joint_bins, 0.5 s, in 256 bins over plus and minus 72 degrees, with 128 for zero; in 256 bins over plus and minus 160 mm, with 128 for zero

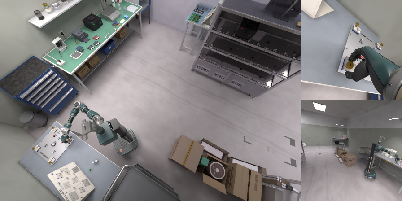R joints 75 67 -91 106 62 -45 29, 550 -241 914, -1 -1 -100, 94 34 -1, 44, tips 15 17 124, 24 76 125, 6 76 125, -10 41 66, -22 39 59. Torso joints 723. Base. Camera -263 452 2585, -21 -36 -91, -87 49 1

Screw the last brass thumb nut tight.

124 120 137 101 202 113 5 117 128 128 128 128 128 128 128 128 128 128 128 128 128 128 128 128 128 128 128
